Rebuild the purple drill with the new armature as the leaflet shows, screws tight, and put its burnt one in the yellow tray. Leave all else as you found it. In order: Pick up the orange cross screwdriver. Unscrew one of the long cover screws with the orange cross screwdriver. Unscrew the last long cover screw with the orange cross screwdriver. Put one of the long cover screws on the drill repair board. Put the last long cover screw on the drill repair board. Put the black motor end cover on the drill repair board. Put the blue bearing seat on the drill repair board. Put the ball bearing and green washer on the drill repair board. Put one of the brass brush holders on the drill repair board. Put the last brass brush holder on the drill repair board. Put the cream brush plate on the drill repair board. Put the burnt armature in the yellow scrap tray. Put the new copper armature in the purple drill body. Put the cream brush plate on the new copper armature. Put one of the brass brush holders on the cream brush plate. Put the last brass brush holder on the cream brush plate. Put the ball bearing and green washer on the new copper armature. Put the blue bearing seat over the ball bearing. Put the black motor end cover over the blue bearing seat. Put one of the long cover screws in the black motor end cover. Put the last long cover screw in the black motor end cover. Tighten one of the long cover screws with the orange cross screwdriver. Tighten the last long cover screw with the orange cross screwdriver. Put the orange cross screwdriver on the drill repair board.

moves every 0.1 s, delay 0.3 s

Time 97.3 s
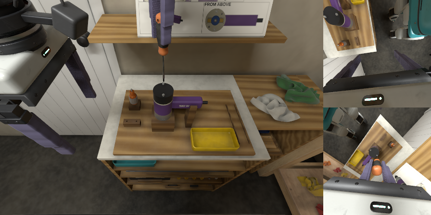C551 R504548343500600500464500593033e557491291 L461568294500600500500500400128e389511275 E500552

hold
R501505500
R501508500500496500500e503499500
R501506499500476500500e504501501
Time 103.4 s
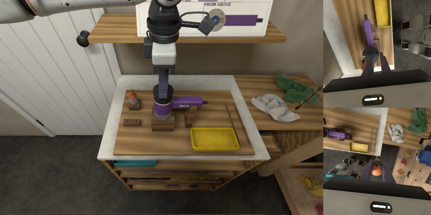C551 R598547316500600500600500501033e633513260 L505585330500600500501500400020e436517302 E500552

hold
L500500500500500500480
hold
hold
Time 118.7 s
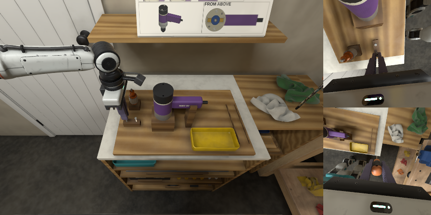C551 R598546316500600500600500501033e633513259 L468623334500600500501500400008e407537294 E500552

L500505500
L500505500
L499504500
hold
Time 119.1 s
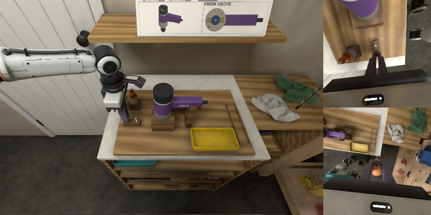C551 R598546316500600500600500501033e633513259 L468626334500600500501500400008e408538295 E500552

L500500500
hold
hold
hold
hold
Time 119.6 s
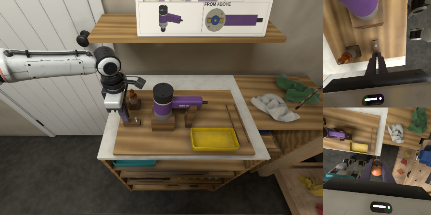C551 R598546316500600500600500501033e633513259 L468626334500600500501500400008e408538295 E500552

hold
L499500500500500500512
hold
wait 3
L500496500
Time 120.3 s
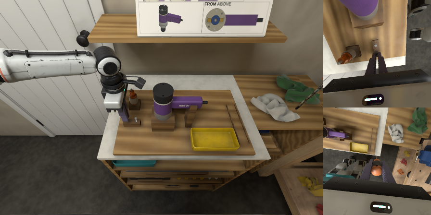C551 R598546316500600500600500501033e633513259 L468626334500600500501500400011e408538294 E500552

L500489500
L501478500
L503467500500500500540
L507458500500500500540
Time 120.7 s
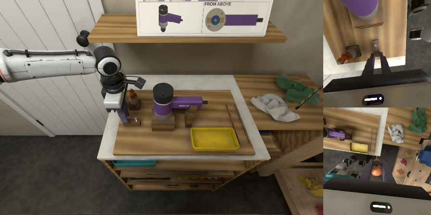C551 R598546316500600500600500501033e633513259 L468624334500600500501500400020e407537294 E500552

L514454500500500500540e508477503
L521454501500500500540e516475506
L526456502500500500539
L530458502
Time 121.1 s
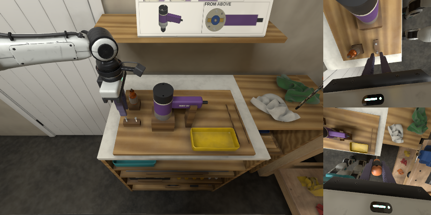C551 R598546316500600500600500501033e633512259 L470609334500600500501500400032e408529295 E500552

L533461502
L538470503
L544482503
L544492503e541494508
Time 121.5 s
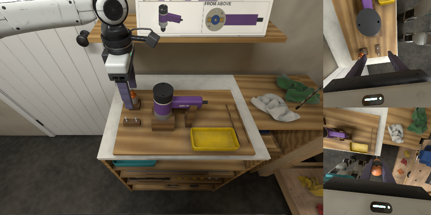C551 R598546316500600500600500501033e633512259 L482589335500600500501500400082e419520298 E500552

L538499502e535496505
L524505501
L510509501
L502508501
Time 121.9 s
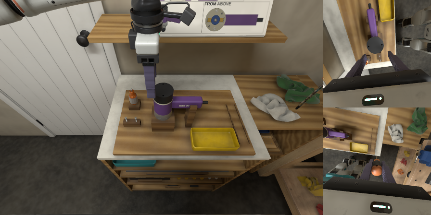C551 R598547316500600500600500501033e633513259 L501582336500600500501500400082e436518302 E500552

hold
hold
hold
hold
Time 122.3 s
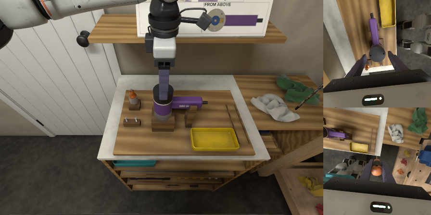C551 R598547316500600500600500501033e633513259 L506585337500600500501500400082e439519302 E500552

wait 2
L499504500
L499508500
L499511500
L500512500
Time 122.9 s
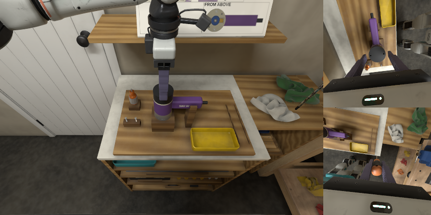C551 R598547316500600500600500501033e633513259 L505586337500600500501500400082e438520302 E500552

L500512500
L500510500
hold
hold
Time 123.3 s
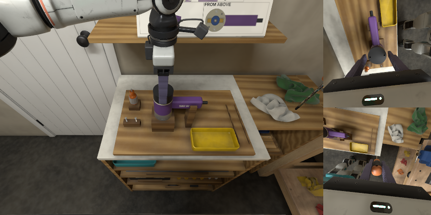C551 R598547316500600500600500501033e633513259 L505591337500600500501500400082e438522303 E500552

L500500500500500500478
hold
hold
hold
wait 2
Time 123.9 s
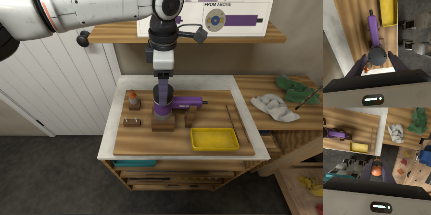C551 R598547316500600500600500501033e633513259 L505592337500600500501500400082e438523303 E500552

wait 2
L500493500500500500490
L500485500
L497478498
L492475495e492485496
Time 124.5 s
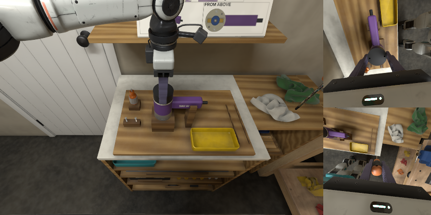C551 R598547316500600500600500501033e633513259 L505592337500600500501500400067e438522303 E500552

L478484487e475488494
L465496480e461495492
L458504476e453501489
L457510475e453504486
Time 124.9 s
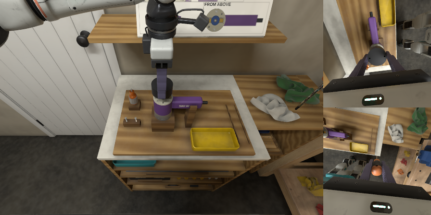C551 R598547316500600500600500501033e633513259 L502582335500600501501501400067e433517301 E500552

L462522477
L466533480
L470539482
L472541483499500500500
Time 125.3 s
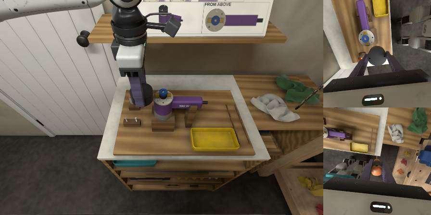C551 R598546316500600500600500501033e633513259 L485585325500600501501501400067e413519295 E500552

L477543485e479518489
L482546489
L489548494
L495548497
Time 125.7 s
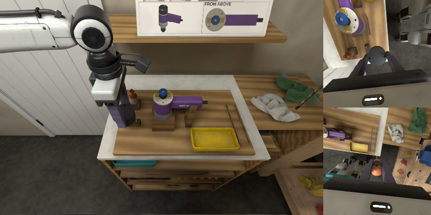C551 R598546316500600500600500501033e633513259 L472603316500600500501500400067e401528290 E500552

L498542499
L500534499
L500523500e504509502
L500514500
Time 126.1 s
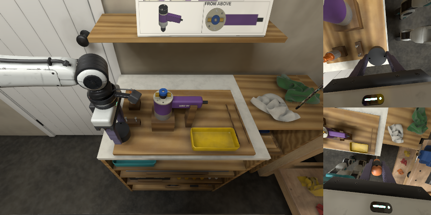C551 R598546316500600500600500501033e633512259 L467624314500600499501499400067e400538289 E500552

L500506500
hold
hold
L500500500500500500515
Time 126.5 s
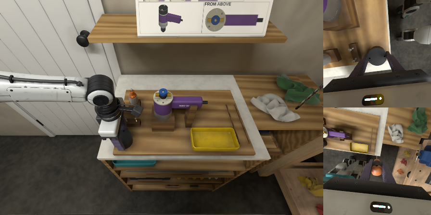C551 R598546316500600500600500501033e633513259 L467633314500600500501500400067e401541290 E500552

hold
hold
hold
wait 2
L500497500
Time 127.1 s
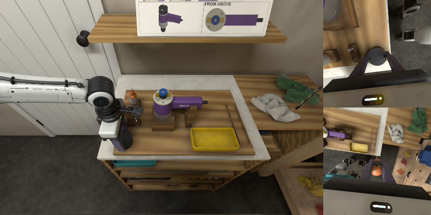C551 R598546316500600500600500501033e633513259 L467633314500600500501500400082e401541290 E500552

L500490500
L500479500
L500468500
L502459501
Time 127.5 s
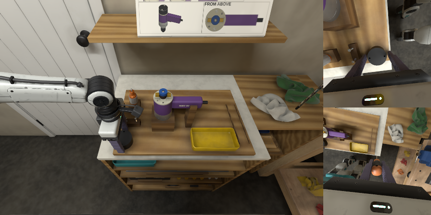C551 R598546316500600500600500501033e633513259 L467631314500600500501500400082e400540290 E500552

L505454503e500476500
L511454507499500500460e509476505
L520456512500500500460e518479510
L526460515500500500460e525480513
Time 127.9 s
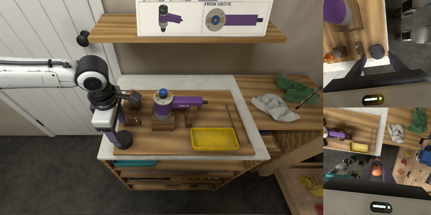C551 R598546316500600500600500501033e633513259 L469614314500600500501500400082e399532289 E500552

L529463518500500501460
L532465519500500500481
L534467520
L536475522500500500500
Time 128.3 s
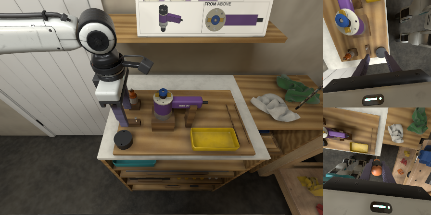C551 R598546316500600500600500501033e633513259 L479596321500600500501500400042e409523294 E500552

L540485524
L538494523
L532500519
L521504513e524500503
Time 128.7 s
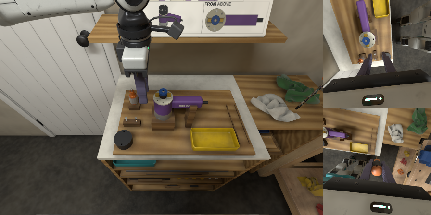C551 R598546316500600500600500501033e633513259 L495584331500600499501499400038e427519300 E500552

L509508506
L502508502
L500505501
hold
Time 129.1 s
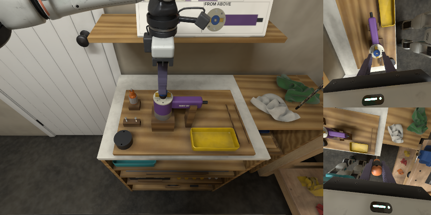C551 R598546316500600500600500501033e633513259 L505585337500600499501499400038e439519302 E500552

hold
hold
hold
hold
hold
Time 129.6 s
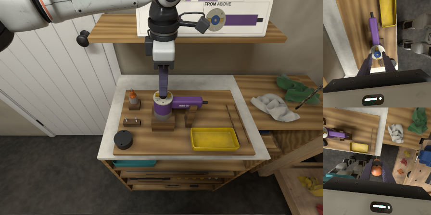C551 R598546316500600500600500501033e633513259 L505587337500600500501500400038e439520303 E500552

L500504499
L500508499
L499509499
L499508500
L500505500
hold
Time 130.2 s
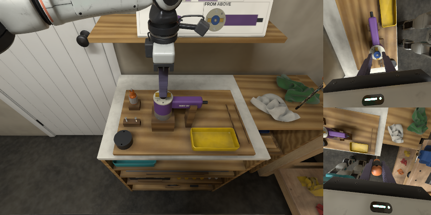C551 R598546316500600500600500501033e633513259 L505589337500600500501500400038e438521303 E500552

hold
L500500500500500500483
hold
hold
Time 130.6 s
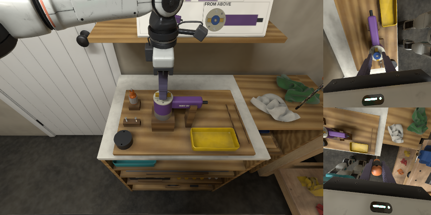C551 R598546316500600500600500501033e633513259 L505591337500600500501500400038e438522303 E500552

hold
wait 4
L500492500500500500490
L497485501
L483486504
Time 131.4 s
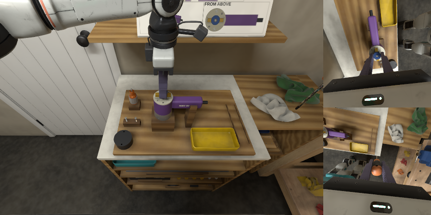C551 R598546316500600500600500501033e633513259 L505591337500600500501500400028e438522303 E500552

L468492507
L457501510e466500494
L452510511e465503493
L454521511e468509493
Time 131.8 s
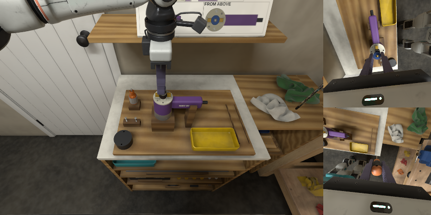C551 R598546316500600500600500501033e633513259 L500586338500600500501500400028e432520302 E500552

L457531510
L460535509
L462537508
L469541507
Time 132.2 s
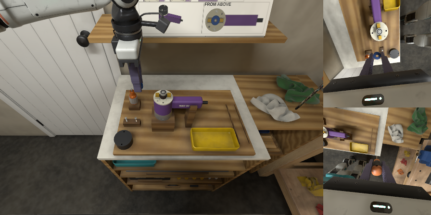C551 R598546316500600500600500501033e633513259 L480592342500600500501500400028e417524298 E500552

L477546506
L487550504e496521498
L495550502e503520501
L499544500
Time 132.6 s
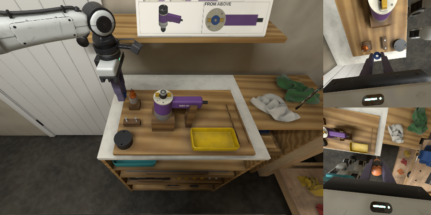C551 R598546316500600500600500501033e633513259 L465610346500600500501500400028e409534295 E500552

L500536500
L500525500
L500515500
L500507500
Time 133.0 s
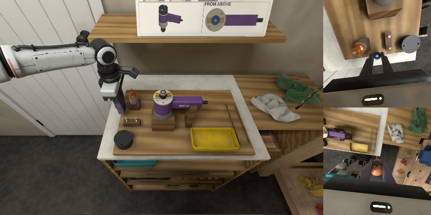C551 R598546316500600500600500501033e633513259 L462631346500600499501499400028e411543296 E500552

hold
hold
hold
L500500500500500500510
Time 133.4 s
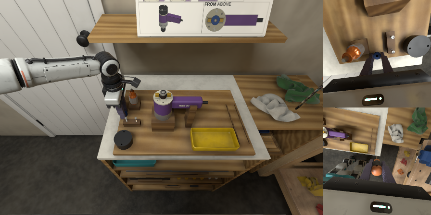C551 R598546316500600500600500501033e633513259 L462637346500600500501500400028e412545296 E500552

hold
hold
hold
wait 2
L500496500
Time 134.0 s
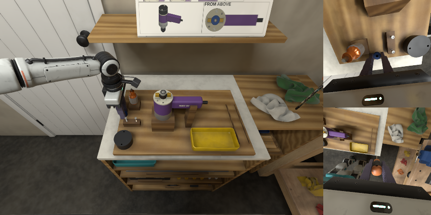C551 R598546316500600500600500501033e633513259 L462637346500600500501500400038e412545296 E500552

L500489500
L500478500
L500467500e496481500
L501457500
L503452499
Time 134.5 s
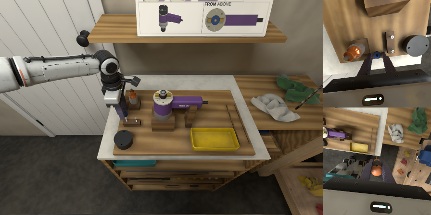C551 R598546316500600500600500501033e633513259 L462633346500600500501500400038e411543296 E500552

L510451497499500500495
L520453496
L529457494e515477505
L534460492
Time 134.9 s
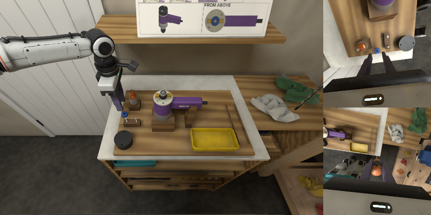C551 R598547316500600500600500501033e633513259 L463614346500600500501500400038e409533295 E500552

L537463491
L539466491
L542473491
L546483490e535487506
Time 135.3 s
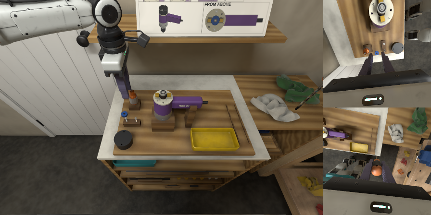C551 R598547316500600500600500501033e633513259 L477595343500600500501500400033e418524298 E500552

L544492490e534492505
L538498491
L526504494
L512508498
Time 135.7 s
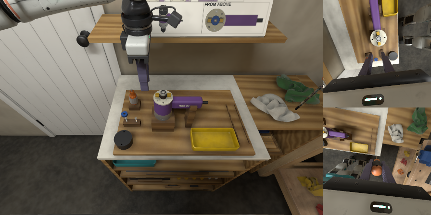C551 R598546316500600500600500501033e633513259 L496584339500600500501500400033e433519302 E500552

L503508500
L500505500
hold
L500500500
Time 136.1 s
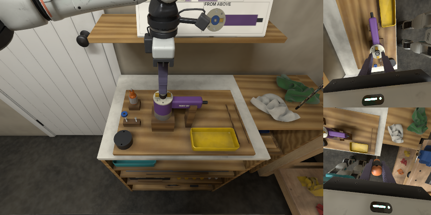C551 R598546316500600500600500501033e633513259 L505586337500600499501499400033e439520303 E500552

hold
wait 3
L500504499
L500507499
L500509499
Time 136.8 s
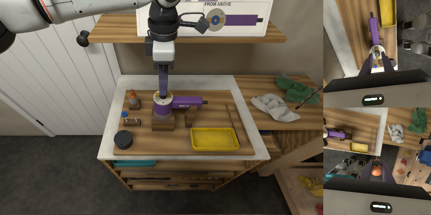C551 R598546316500600500600500501033e633513259 L505587337500600500501500400033e439520303 E500552

L500508500
L500505500
hold
hold
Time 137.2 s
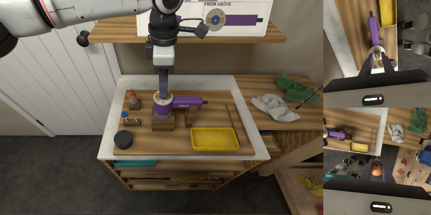C551 R598546316500600500600500501033e633513259 L505590337500600500501500400033e438522303 E500552

L500500500500500500482
hold
hold
hold
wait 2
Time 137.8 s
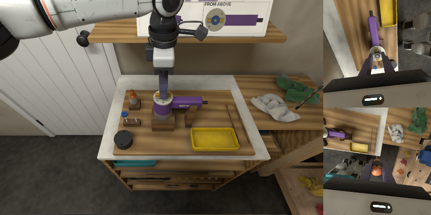C551 R598546316500600500600500501033e633513259 L505591337500600500501500400025e438522303 E500552

hold
L500500500500500500492
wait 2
L499493500
L497487501
L486486504
L473490507e479493496
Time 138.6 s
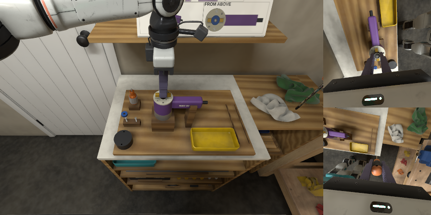C551 R598546316500600500600500501033e633513259 L505590337500600500501500400021e438522303 E500552

L462499510e471497495
L457509512e467505494
L460521511e471511495
L465532509
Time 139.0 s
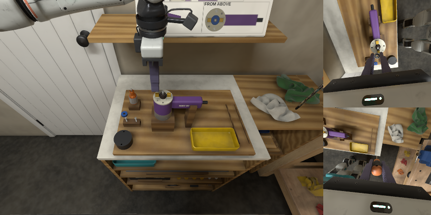C551 R598546316500600500600500501033e633513259 L494586340500600500501500400021e430520301 E500552

L470539508501500501500
L475543506
L481545505
L487547504500500500500e495521499
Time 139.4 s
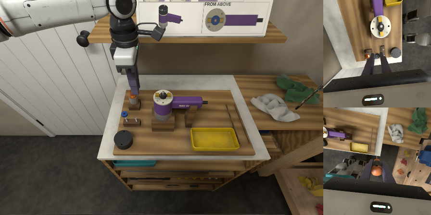C551 R598546316500600500600500501033e633513259 L478599344500600500501500400021e418527299 E500552

L493549502e500520500
L498547501e504523501
L500540500e505519501
L500531500
